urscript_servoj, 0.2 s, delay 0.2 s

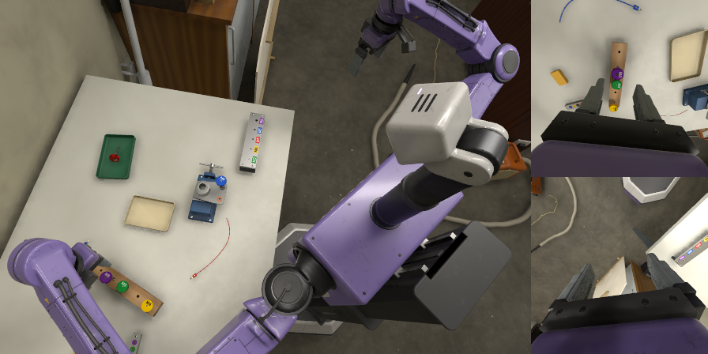R joints 155 77 58 118 -4 -146 101, 366 -336 269, 0 0 -100, 0 100 0, 94. L joints 81 96 113 100 -38 -131 -115, 392 541 152, 0 -1 -100, 21 -98 1, 52. Torso joints 649. Base. Camera 110 334 949, 24 -30 -92, -66 -74 7
servoj([2.7093, 1.3396, 1.0129, 2.0534, -0.0695, -2.5457, 1.7573]) # right
rq_move(0) # right
servoj([1.4206, 1.6795, 1.9746, 1.7416, -0.6642, -2.2929, -2.0144]) # left
rq_move(115) # left
set_torso([0.649])
set_base([0.000, 0.000, 0.0000])

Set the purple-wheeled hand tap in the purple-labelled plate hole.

servoj([2.7098, 1.3395, 1.0123, 2.0531, -0.0690, -2.5468, 1.7579]) # right
servoj([1.3999, 1.7024, 1.8909, 1.7442, -0.7868, -2.1281, -2.0609]) # left
set_base([0.000, 0.000, 0.0001])
